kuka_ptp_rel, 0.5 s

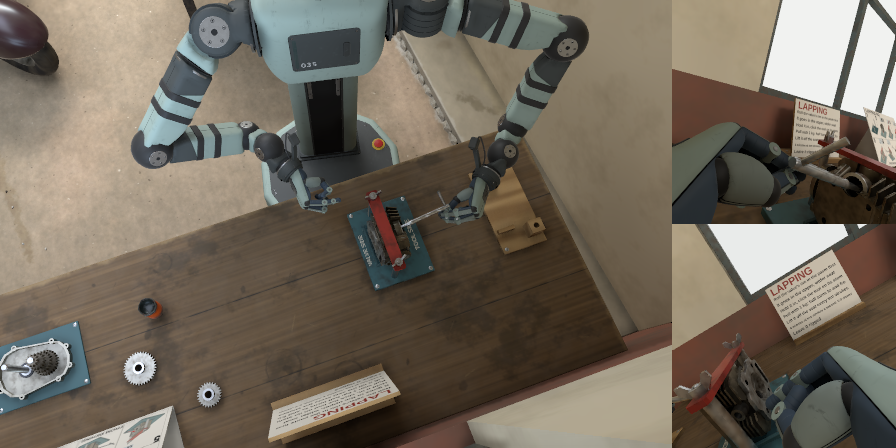R joints 50 45 57 131 -68 25 -70, 379 -14 100, 28 94 -17, 96 -29 -1, 0, tips 17 37 67, 15 40 104, 5 37 62, -8 34 55. L joints 88 73 32 109 -51 -15 -44, 451 219 114, 19 -94 -30, -94 -10 -32, 0, tips 13 -42 102, 20 -41 105, 5 -39 104, -9 -36 47. Torso joints 770. Base. Camera 834 -45 1335, -31 2 -95, 13 99 -2

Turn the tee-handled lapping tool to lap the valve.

R: PTP_REL {A1 0.18, A2 0.07, A3 -0.01, A4 -0.20, A5 0.23, A6 0.03, A7 0.46}
L: PTP_REL {A1 29.40, A2 12.61, A3 5.73, A4 16.38, A5 65.33, A6 17.43, A7 50.69}
